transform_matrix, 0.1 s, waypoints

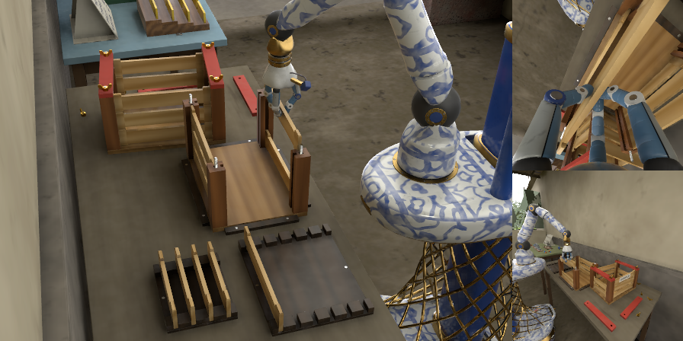R 354 -279 1009, -3 -4 -100, 100 1 -3, 5, tips 0 -15 146, 7 5 144, -6 5 144. Base. Camera 819 1202 1953, -21 -78 -59, -97 26 0
matrix: -0.007 0.999 -0.032 0.354 0.999 0.006 -0.037 -0.279 -0.037 -0.033 -0.999 1.009; gripper: 0.005; thumb: 0.000 -0.015 0.146; index: 0.007 0.005 0.144; middle: -0.006 0.005 0.144
base: 0.000 0.000 0.000

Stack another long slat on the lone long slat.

matrix: -0.002 0.999 -0.033 0.353 1.000 0.002 -0.010 -0.278 -0.010 -0.033 -0.999 1.005; gripper: 0.000; thumb: 0.000 0.001 0.138; index: -0.006 -0.003 0.134; middle: 0.006 -0.003 0.134
base: 0.000 0.001 0.000
